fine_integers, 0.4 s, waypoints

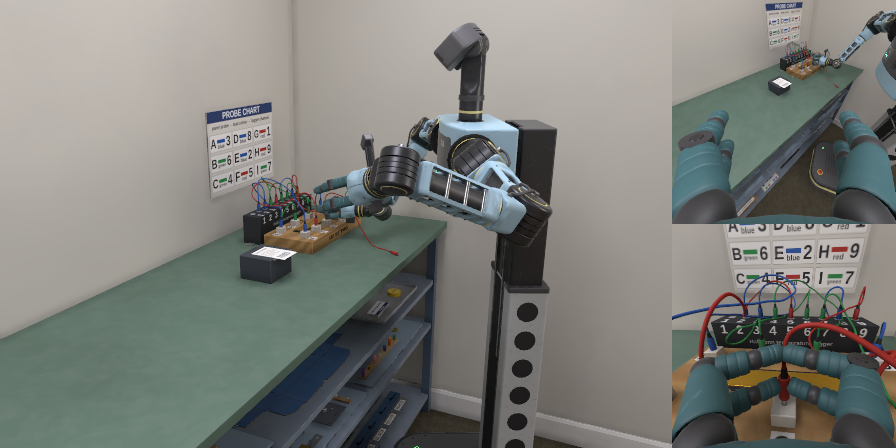R 460 -524 109, 94 -34 -5, -34 -94 0, 0, tips 19 -6 108, 19 5 107, -19 10 107, -19 -10 108. L 361 461 392, 31 -86 -40, -94 -34 0, 112, tips 19 66 131, 19 -66 131, -19 -66 131, -19 66 131. Base. Camera 377 1643 685, 1 -96 -28, -100 -1 0
45950,-52378,10946,20828,-3608,19859,0,1857,-570,10784,1857,512,10734,-1857,1024,10748,-1857,-1012,10763,36145,46063,39198,18105,-12709,11815,11170,1856,6605,13107,1857,-6606,13105,-1857,-6606,13105,-1857,6611,13103,0,0,0

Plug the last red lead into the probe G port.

45866,-52322,9706,20890,-3576,19754,0,1857,356,10026,1857,-866,9523,-1857,-448,9580,-1857,468,9582,36108,46108,39187,18105,-12713,11817,11170,1856,6610,13104,1857,-6606,13105,-1857,-6606,13105,-1857,6614,13101,5,5,1
